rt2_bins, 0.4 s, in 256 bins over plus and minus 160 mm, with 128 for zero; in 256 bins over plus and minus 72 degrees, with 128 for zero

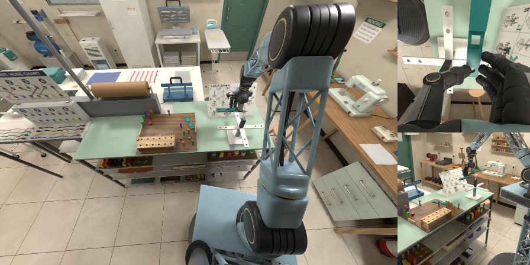R 744 60 1166, 1 1 -100, 97 23 1, 16, tips 0 4 167, 30 43 178, 0 43 178, -30 41 178. Base. Camera 12 215 1848, 58 10 -81, 16 -99 0

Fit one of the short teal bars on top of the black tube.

0 118 58 137 128 128 127 254 128 128 128 128 128 128 128 128 128 128 128 128 128 128 128
